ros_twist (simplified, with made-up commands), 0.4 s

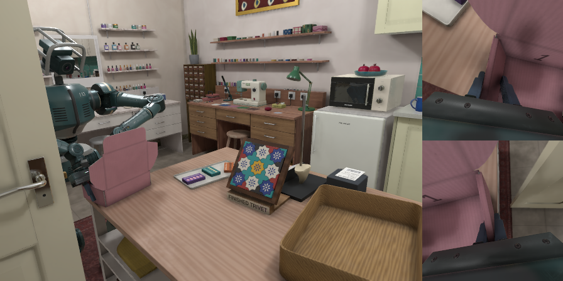R 496 -131 24, 52 4 -86, 7 -100 0, 9. L 478 85 40, 49 4 -87, 8 -100 1, 35. Base. Camera 1536 -593 557, -63 72 -29, 76 65 -4

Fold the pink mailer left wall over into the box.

right_twist: {linear: {x: 0.000, y: 0.000, z: 0.000}, angular: {x: 0.00, y: 0.00, z: 0.00}}
right_gripper: {position: 0.000}
left_twist: {linear: {x: -0.001, y: 0.020, z: -0.023}, angular: {x: 0.02, y: -0.17, z: 0.01}}
left_gripper: {position: 0.000}
cmd_vel: {linear: {x: 0.000, y: 0.000}, angular: {z: 0.000}}
